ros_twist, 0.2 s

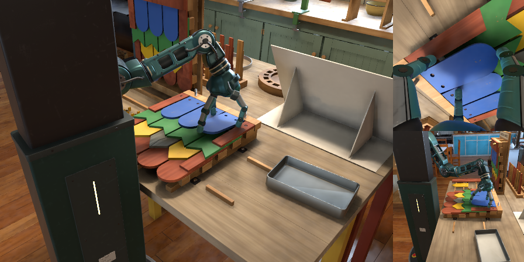R -108 -442 86, -1 7 -100, 79 61 3, 119, tips 0 -58 153, 75 44 152, -50 29 152. Base. Camera -799 214 633, 66 -54 -53, -63 -78 1

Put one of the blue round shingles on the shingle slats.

twist: {linear: {x: 0.001, y: -0.011, z: 0.015}, angular: {x: 0.52, y: 0.09, z: -0.01}}
gripper: {position: 0.104}
thumb: {thumb_x: 0.000, thumb_y: 0.000, thumb_z: 0.000}
index: {index_x: 0.004, index_y: 0.002, index_z: 0.005}
middle: {middle_x: -0.001, middle_y: 0.001, middle_z: 0.005}
cmd_vel: {linear: {x: 0.000, y: 0.000}, angular: {z: 0.00}}
